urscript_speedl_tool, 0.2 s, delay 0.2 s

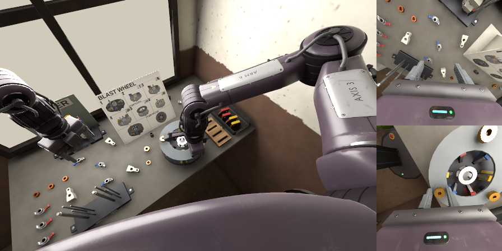R 21 575 265, 1 100 0, -27 0 96, 36. L -378 497 237, 0 100 0, 41 0 91, 78. Base. Camera 1482, 0 83 56, 100 0 0

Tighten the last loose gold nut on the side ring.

speedl(in_tool([0.000, -0.004, -0.001, 0.00, 0.02, -2.13]), a=5) # right
rq_move(172) # right
speedl(in_tool([0.000, 0.000, 0.000, 0.00, 0.00, 0.00]), a=5) # left
rq_move(74) # left
set_base([0.000, 0.000, 0.00])
